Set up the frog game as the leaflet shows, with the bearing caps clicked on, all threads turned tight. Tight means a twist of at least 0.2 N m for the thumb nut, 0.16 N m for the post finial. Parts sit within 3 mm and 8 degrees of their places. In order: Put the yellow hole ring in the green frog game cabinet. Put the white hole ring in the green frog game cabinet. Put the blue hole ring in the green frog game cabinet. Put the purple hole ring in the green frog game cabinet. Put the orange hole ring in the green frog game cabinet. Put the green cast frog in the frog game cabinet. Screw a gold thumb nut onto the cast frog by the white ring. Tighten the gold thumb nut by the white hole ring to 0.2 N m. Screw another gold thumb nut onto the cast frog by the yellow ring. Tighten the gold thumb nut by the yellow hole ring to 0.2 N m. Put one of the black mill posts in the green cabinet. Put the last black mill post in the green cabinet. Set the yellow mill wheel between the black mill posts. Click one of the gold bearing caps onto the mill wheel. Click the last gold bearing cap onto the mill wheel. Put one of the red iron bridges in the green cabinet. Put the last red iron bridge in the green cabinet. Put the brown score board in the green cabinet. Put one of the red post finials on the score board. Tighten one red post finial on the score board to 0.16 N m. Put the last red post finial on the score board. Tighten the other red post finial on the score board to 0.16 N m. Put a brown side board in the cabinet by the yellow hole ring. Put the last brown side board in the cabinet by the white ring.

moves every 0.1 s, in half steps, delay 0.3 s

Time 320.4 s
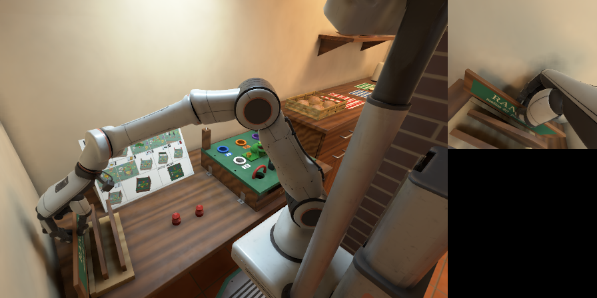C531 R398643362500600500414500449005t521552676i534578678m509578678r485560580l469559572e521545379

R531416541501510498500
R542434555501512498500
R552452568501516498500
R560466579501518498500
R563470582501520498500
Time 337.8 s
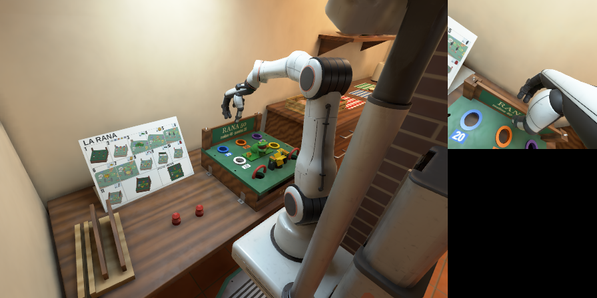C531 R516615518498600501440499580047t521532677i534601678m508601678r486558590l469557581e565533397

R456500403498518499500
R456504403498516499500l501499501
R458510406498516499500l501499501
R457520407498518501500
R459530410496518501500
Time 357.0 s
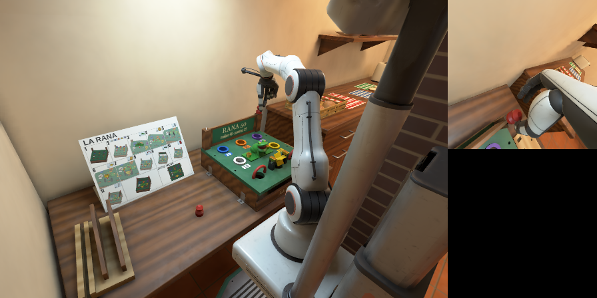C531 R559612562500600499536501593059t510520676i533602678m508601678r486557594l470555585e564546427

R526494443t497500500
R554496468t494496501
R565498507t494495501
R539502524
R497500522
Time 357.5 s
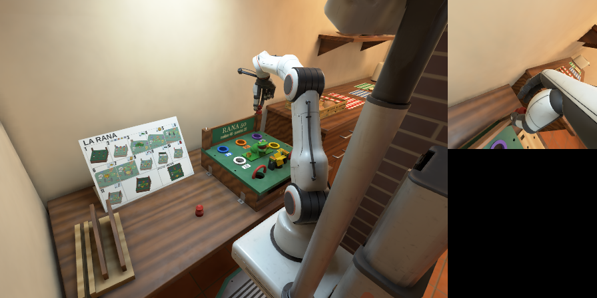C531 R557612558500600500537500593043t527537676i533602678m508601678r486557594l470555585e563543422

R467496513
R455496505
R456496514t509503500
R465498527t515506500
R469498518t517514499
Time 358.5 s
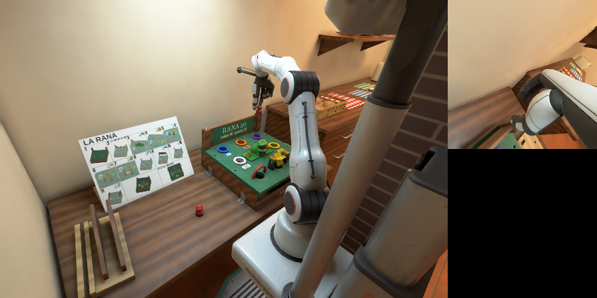C531 R554613563500600499536501593045t527535676i533601678m508601678r486557594l470555585e562546426

R539502524t497497501
R497500522t498499500
R467496513t499500500
R454498507t503502500
R456496514t509503500
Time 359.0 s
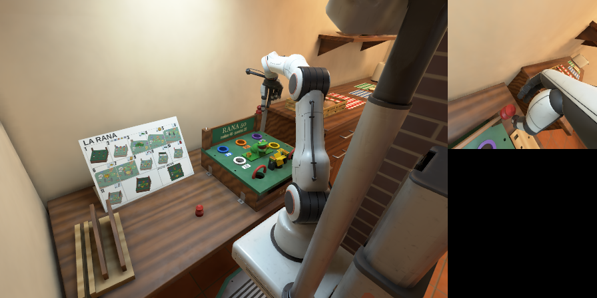C531 R565613559499600500537501593048t522532676i533601678m508601678r486557594l470555585e566544424

R465498525t515507501
R469498518t517514500
R476498497t513521499
R499498462t505514498
R524496442t497501500
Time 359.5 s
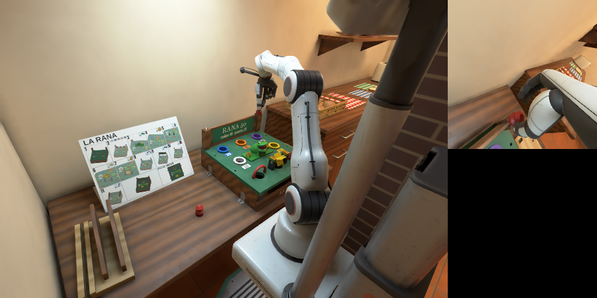C531 R557612563499600499536501593063t515517677i533601678m508601678r486557594l470555585e563548428

R554494468t494496500
R565498505t493494501
R539502524
R499500523
R467496513
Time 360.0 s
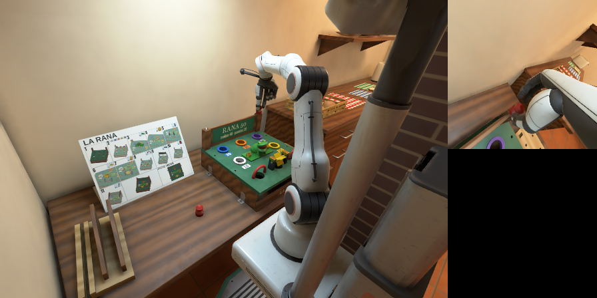C531 R560612557500600500537500593045t524535676i533601678m508601678r486557594l470555585e564543421

R455496505t503502500
R456496514t509502500
R463498524t515506500
R469498518t518514499
R478498497t514520498
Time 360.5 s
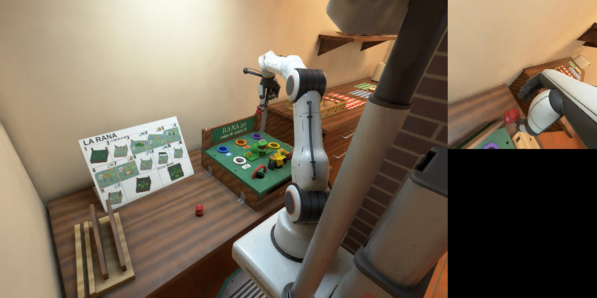C531 R561612561500600499536501593053t510527676i533601678m508601678r486557594l470555585e564546426

R499498462t505514498
R522496442t497501500
R552494468t494496501
R565498507
R539502524t497497501
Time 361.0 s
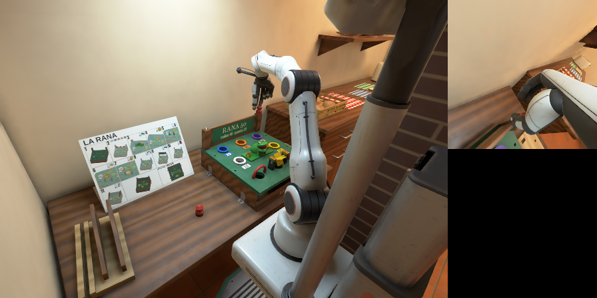C531 R555613561500600499537501593043t528536675i533601678m508601678r486557594l470555585e562546426

R499500523t498499500
R467496513
R454496507t503502500
R456496514t509503500
R465498525t514508500
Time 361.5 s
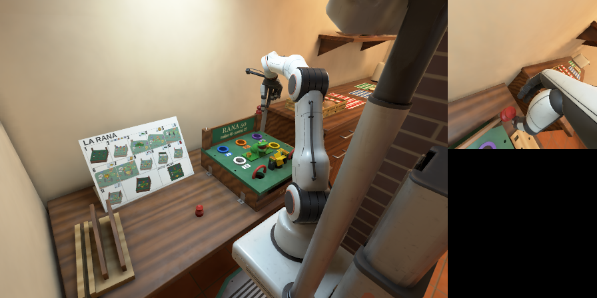C531 R564612561499600499536501593050t518530677i533601678m508601678r486557594l470555585e566545425

R469498518t516515500
R478498495t511520499
R499496462t504513499
R523496444t497501500
R554494468t495496500
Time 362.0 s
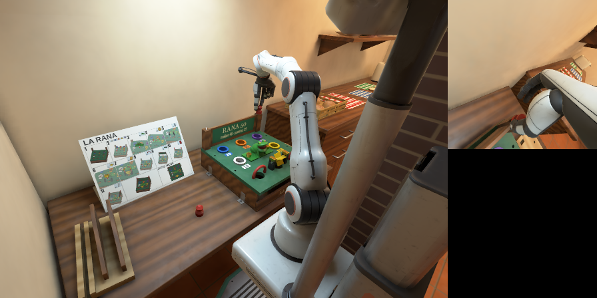C531 R555612564500600499536501593053t524527677i533601678m508601678r486557594l470555585e562548429

R565498505t494494500
R539502524
R497500524
R467496513
R455496505
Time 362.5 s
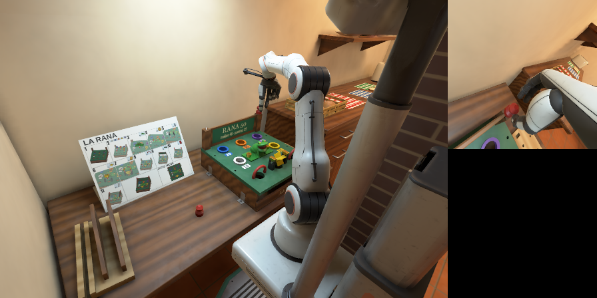C531 R564612558499600500537500593047t522533676i533601678m508601678r486557594l470555585e565543422

R456496514t509503501
R465496525t515507501
R469498518t517514500
R476500497t513521499
R499498462t505514498
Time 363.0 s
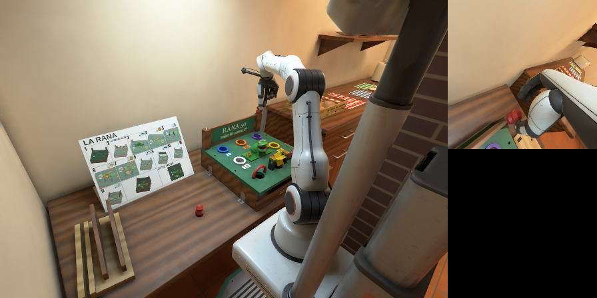C531 R559612562500600499536501593059t510521676i533601678m508601678r486557594l470555585e564546427

R524494442t497501500
R554494468t494496500
R565498505t493494501
R548502515
hold
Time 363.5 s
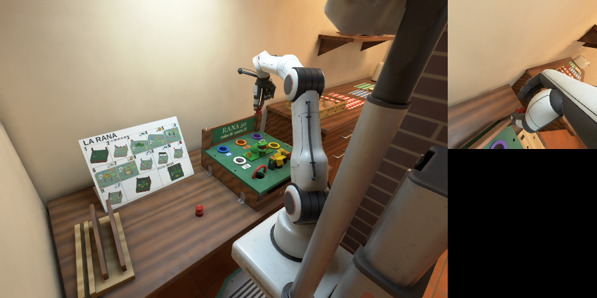C531 R557612558500600500537500593042t528538676i533601678m508601678r486557594l470555585e563543422

hold
Rt501500500
R500498500
R493498508
R483498516
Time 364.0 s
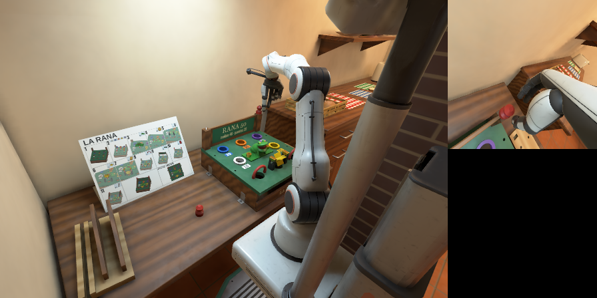C531 R566612559499600500537501593048t521532677i533601678m508601678r486557594l470555585e566544423

R467498513
R454498507
R456498514t509503500
R465498525t515507500
R472498517t517515499
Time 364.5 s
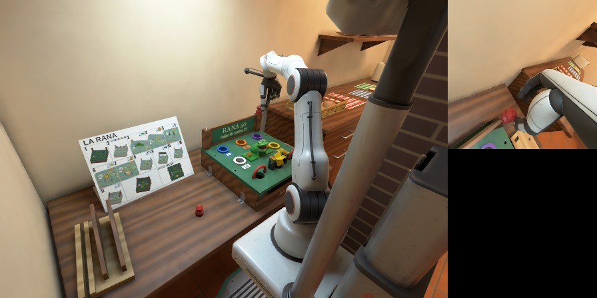C531 R563612561500600499536501593050t514529677i533601678m508601678r486557594l470555585e565546426

R478500495t512520498
R502498461t505513498
R524496442t497500500
R554494468t494496501
R565498505t493494501
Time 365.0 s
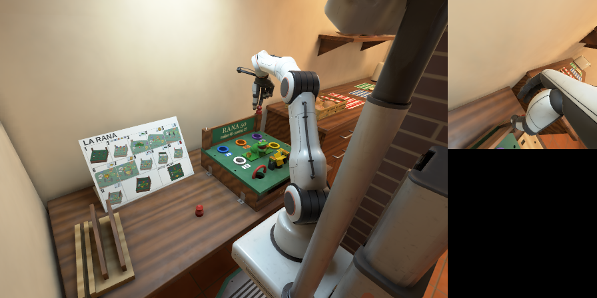C531 R554613564500600499536501593046t526534676i533601678m508601678r486557594l470555585e562548429

R539502524
R497500524
R467496513501500498500
R455496505t504502500
R456496514t509503501
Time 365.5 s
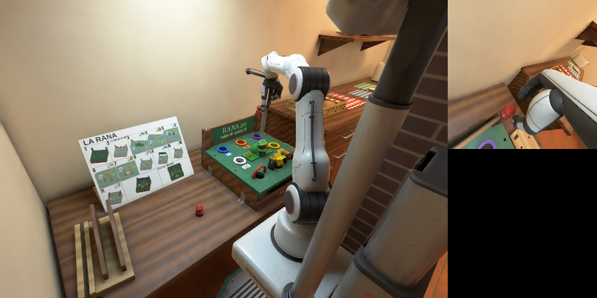C531 R565612559499600500537501593047t521532676i533601678m508601678r486557594l470555585e566544424

R465498527t515506501
R469498518t517514500
R478500495t514521499
R499498462t506514498
R524496442t497501500
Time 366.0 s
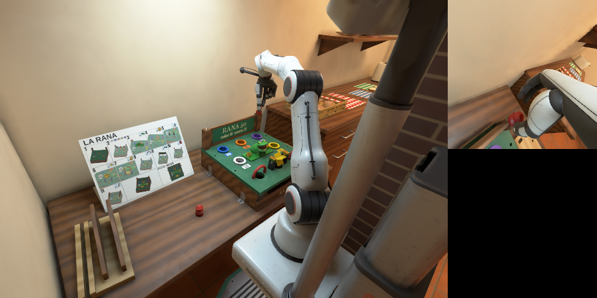C531 R557612563500600499536501593063t515517677i533601678m508601678r486557594l470555585e563548429

R552494468t494496500
R565498507t493494500
R539502524t496497500
R497500522t498499500
R467496513
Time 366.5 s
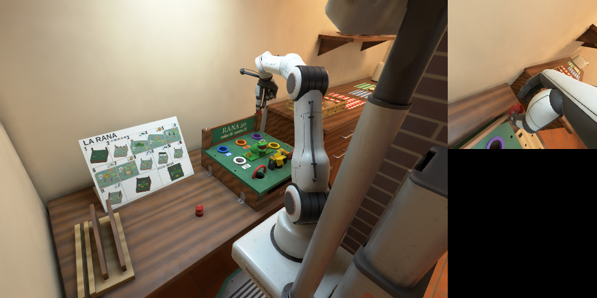C531 R560612557500600501537499593045t525535677i533601678m508601678r486557594l470555585e564543421

R455496505t503502500
R456496514t509503501
R465498525t515507501
R470498516t517514500
R476500497t514520498
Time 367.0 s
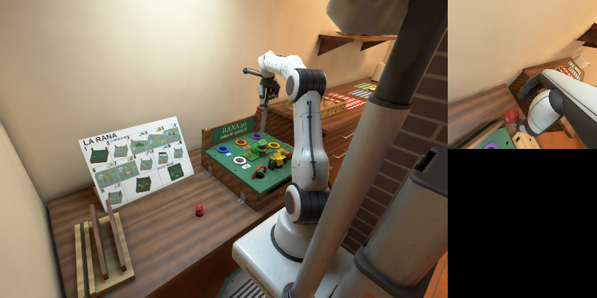C531 R560612561500600499536501593056t509524676i533601678m508601678r486557594l470555585e564546427

R498498464t506514498
R523496444t498501500
R554494468t494496501
R565498505
R539502524t496497500
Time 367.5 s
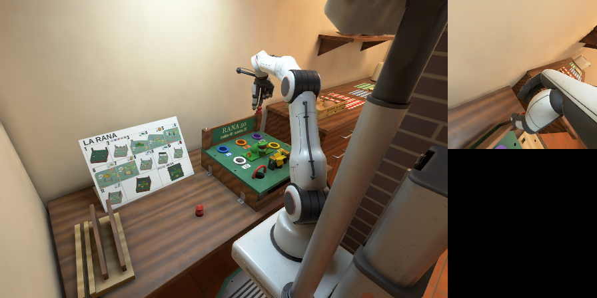C531 R555613561500600499537501593043t528536676i533601678m508601678r486557594l470555585e562546426

R497500522
R467496513
R454496507t503502500
R455496516t508503500
R465496525t514508500
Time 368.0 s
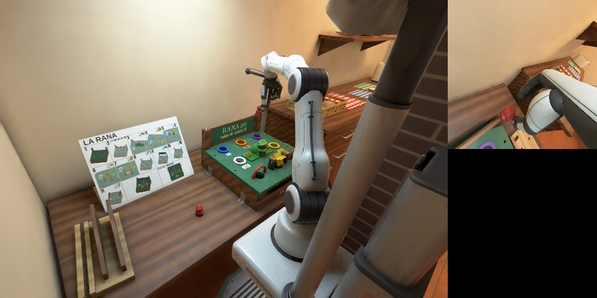C531 R564612561499600499536501593050t518530677i533601678m508601678r486557594l470555585e566545425

R470498516t517515500
R476498495t513521499
R499498462t505515498
R523496444t498502500
R553494470t495496500
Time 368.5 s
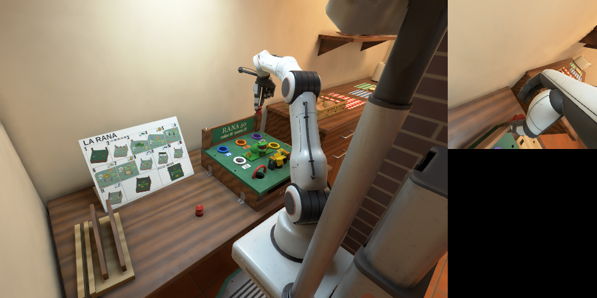C531 R555612564500600499536501593055t523525677i533601678m508601678r486557594l470555585e562548429

R565498505t494494501
R539502524t495496500
R499500525
R467496513t499500500
R455496505t503502500
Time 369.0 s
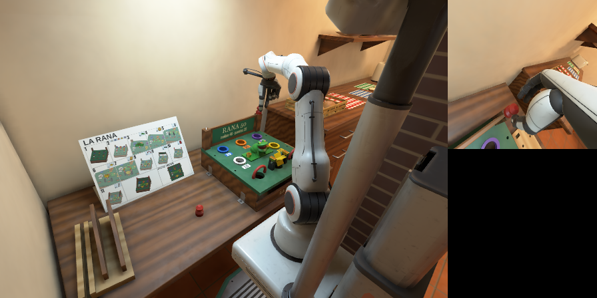C531 R564612558500600500537500593048t523532676i533601678m508601678r486557594l470555585e565543422

R456496514t509503501
R461496524t517503501
R460496513t521506501
R458496493t526511501
R471496464t534514502
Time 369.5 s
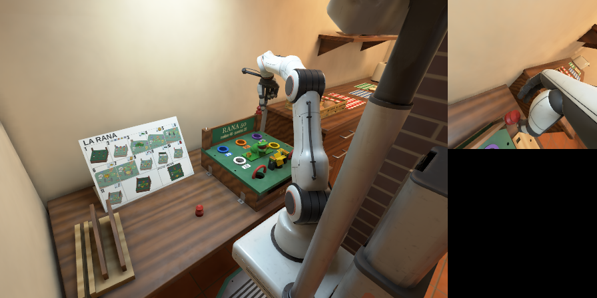C531 R561612562501600499536500593052t504528675i533601678m508601678r486557594l470555585e564547427

R497496449t538514501
R543496476t521512498
R567498506t496499500
R541500523t491495501
R507500525t482503500
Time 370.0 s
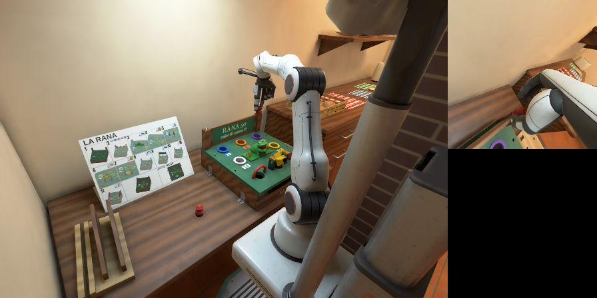C531 R556612558500600500535500594045t530535676i533601678m508601678r486557594l470555585e563543422

R474498517t488509499
R457496510t493513499
R461496517t499515499
R469496526t508515499
R468496515t515518499
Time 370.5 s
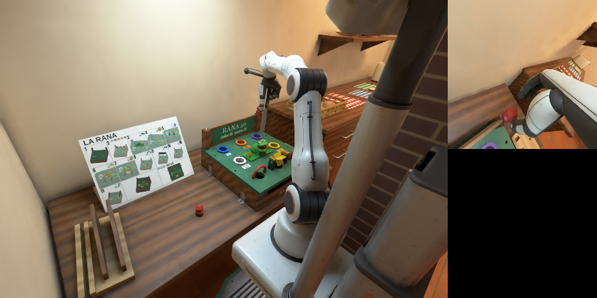C531 R562612561499600499536501593057t518522677i533601678m508601678r486557594l470555585e565545426

R468496496t520524499
R485496468t524526499
R512496454t526527498
R550496473t515517497
R568494504
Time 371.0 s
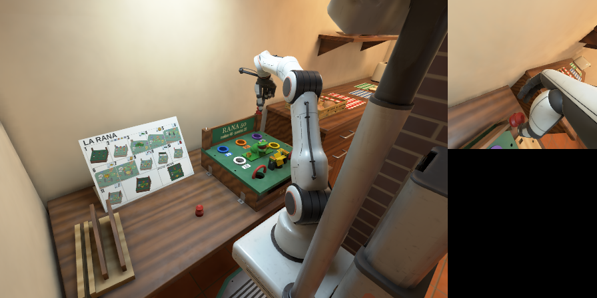C531 R556613562500600499536501593059t504521676i533601678m508601678r486557594l470555585e563547428

Rt499507498
R518498503501498498500t489512498
R495500496501490498500t486515498
R483502493501482498500t484515498
R480506490501474498500t485514497
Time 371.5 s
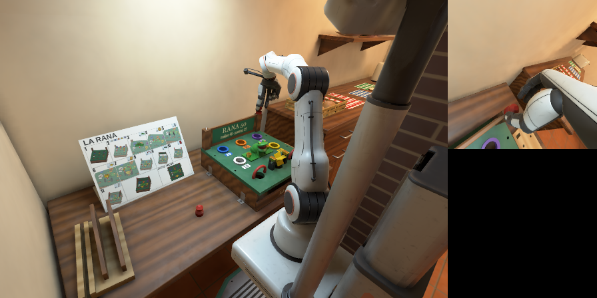C531 R562612558499600499536501593049t543530676i533601678m508601678r486557594l470555585e565543422

R478510489502468501500t487511498
R485508493502474501500t490506498
R491502495502484501500t495501500
R495500496t498498500
Rt500495501
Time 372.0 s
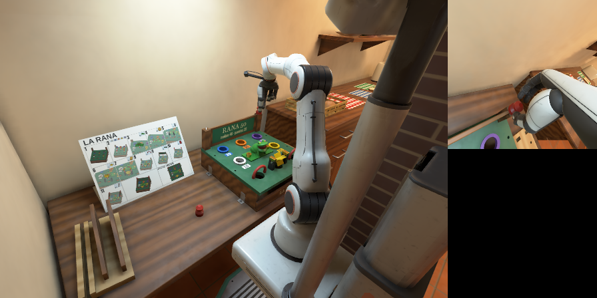C531 R559614556500600499518501598038t522542675i533601678m508601678r486557594l470555585e566542420

Rt503492502
Rt504491502
Rt504499501i500498500m500497500
Rt502504500i500496500m500495500
Rt501505500i500496500m500495500
